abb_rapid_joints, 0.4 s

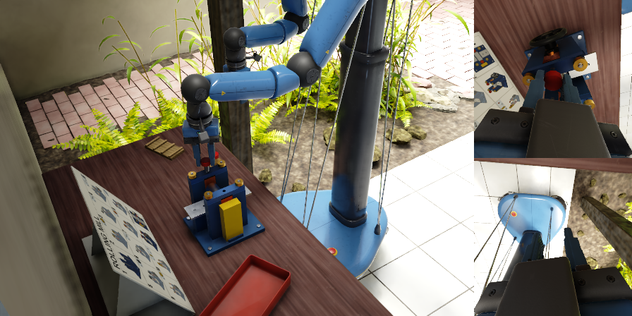R joints -15 -18 121 0 -104 0, 313 -152 949, 0 0 -100, 26 -97 0, 35. L joints -3 29 74 -1 -103 -116, 606 188 1003, 0 1 -100, -87 49 0, 28. Torso joints 828. Base. Camera 987 1169 1778, -35 -72 -60, -87 48 -7
T_ROB_R: MoveAbsJ [-15.0,-17.7,121.1,0.1,-103.6,0.1], vmax, fine, tool0;
T_ROB_R: g_MoveTo 34.6;
T_ROB_L: MoveAbsJ [-3.3,29.0,73.7,-0.8,-102.6,-116.3], vmax, fine, tool0;
T_ROB_L: g_MoveTo 28.1;
Set_torso [827.5];
Set_base [0.0,0.0,0.0];

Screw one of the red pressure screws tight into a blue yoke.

T_ROB_L: MoveAbsJ [-3.3,28.6,74.3,-0.6,-102.4,-148.1], vmax, fine, tool0;
T_ROB_L: g_MoveTo 43.1;
